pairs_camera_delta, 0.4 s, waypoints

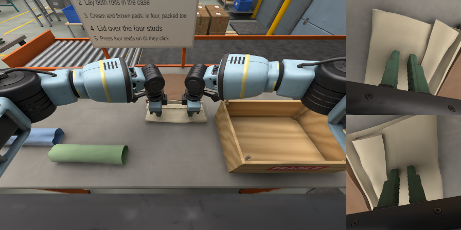R 82 -13 586, 1 52 85, 0 85 -52, 14. L -67 -13 585, 0 51 86, -1 -86 51, 14. Base. Head 0 53. Camera 478, 0 -60 -80

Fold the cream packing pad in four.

R: position x=+0 y=+12 z=-2 rotation rx=-0.1 ry=+0.1 rz=-0.1 grip=+1 | L: position x=+0 y=+12 z=-3 rotation rx=-0.1 ry=-0.1 rz=+0.1 grip=+1 | base forward=+0 left=+0 turn_left=+0.0
